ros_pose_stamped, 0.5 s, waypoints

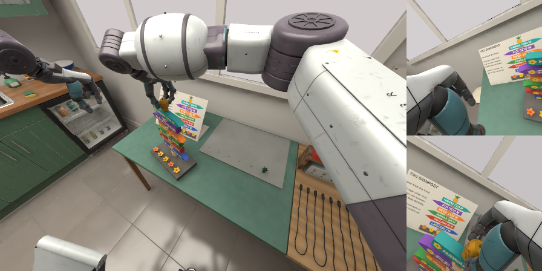R 616 312 420, 0 1 -100, 90 -43 0, 33, tips 21 31 153, 34 83 155, 9 87 154. L 510 567 439, 0 0 -100, -98 -18 0, 26, tips 22 -26 153, 22 -90 155, 9 -55 93. Base. Head 12 46. Camera 133 16 751, 68 15 -71, 22 -98 0
right_pose: {position: {x: 0.6163, y: 0.3121, z: 0.4204}, orientation: {x: -0.845, y: -0.535, z: -0.005, w: 0.004}}
right_gripper: {position: 0.0334}
right_thumb: {thumb_x: 0.0208, thumb_y: 0.0312, thumb_z: 0.1530}
right_index: {index_x: 0.0338, index_y: 0.0832, index_z: 0.1546}
right_middle: {middle_x: 0.0086, middle_y: 0.0869, middle_z: 0.1542}
left_pose: {position: {x: 0.5102, y: 0.5674, z: 0.4387}, orientation: {x: 0.768, y: -0.641, z: 0.000, w: 0.001}}
left_gripper: {position: 0.0259}
left_thumb: {thumb_x: 0.0215, thumb_y: -0.0262, thumb_z: 0.1529}
left_index: {index_x: 0.0222, index_y: -0.0904, index_z: 0.1549}
left_middle: {middle_x: 0.0086, middle_y: -0.0545, middle_z: 0.0926}
base: {forward: 0.0000, left: 0.0000, turn_left: 0.000}
head: {pan: 0.218, tilt: 0.795}

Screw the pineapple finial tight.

right_pose: {position: {x: 0.6147, y: 0.3131, z: 0.4206}, orientation: {x: -0.699, y: -0.715, z: 0.001, w: 0.004}}
right_gripper: {position: 0.0374}
right_thumb: {thumb_x: 0.0204, thumb_y: 0.0297, thumb_z: 0.1531}
right_index: {index_x: 0.0337, index_y: 0.0848, index_z: 0.1544}
right_middle: {middle_x: 0.0085, middle_y: 0.0895, middle_z: 0.1544}
left_pose: {position: {x: 0.5097, y: 0.5684, z: 0.4376}, orientation: {x: 0.765, y: -0.644, z: 0.001, w: 0.001}}
left_gripper: {position: 0.0257}
left_thumb: {thumb_x: 0.0220, thumb_y: -0.0261, thumb_z: 0.1530}
left_index: {index_x: 0.0223, index_y: -0.0905, index_z: 0.1545}
left_middle: {middle_x: 0.0086, middle_y: -0.0547, middle_z: 0.0927}
base: {forward: 0.0000, left: 0.0002, turn_left: 0.000}
head: {pan: 0.203, tilt: 0.794}
